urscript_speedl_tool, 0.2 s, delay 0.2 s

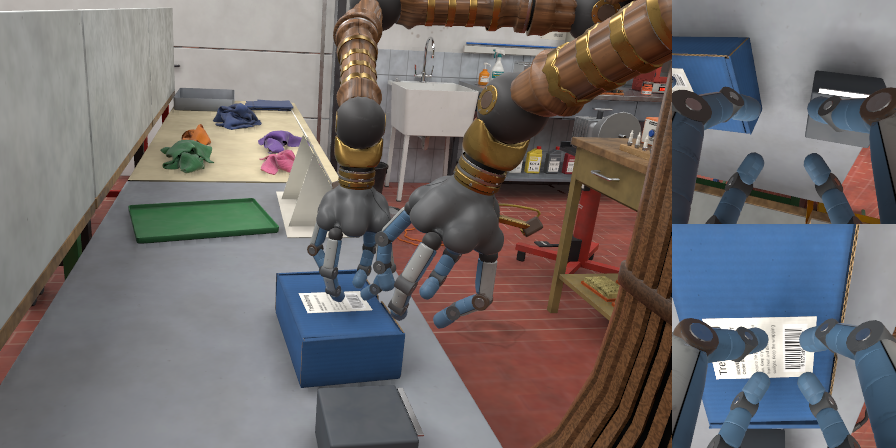R 48 446 975, 0 100 0, 86 0 -52, 48, tips 0 -34 179, 34 0 179, 0 34 179, -34 0 179. L 129 360 760, -29 95 14, 79 32 -52, 67, tips 0 44 179, 43 0 179, 0 -43 179, -44 0 179. Base. Camera 558, 2 33 95, 100 -6 0

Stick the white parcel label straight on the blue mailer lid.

speedl(in_tool([0.040, -0.019, -0.076, -0.03, -0.05, 0.09]), a=5) # right
rq_move(190) # right
set_thumb([0.000, -0.009, 0.000]) # right
set_index([0.007, 0.000, 0.000]) # right
set_middle([0.000, 0.007, 0.000]) # right
set_ring([-0.008, -0.002, 0.002]) # right
speedl(in_tool([0.000, 0.000, 0.000, 0.00, 0.00, 0.00]), a=5) # left
rq_move(167) # left
set_thumb([0.000, 0.000, 0.000]) # left
set_index([0.000, 0.000, 0.000]) # left
set_middle([0.000, 0.000, 0.000]) # left
set_ring([0.000, 0.000, 0.000]) # left
set_base([0.000, 0.000, 0.00])
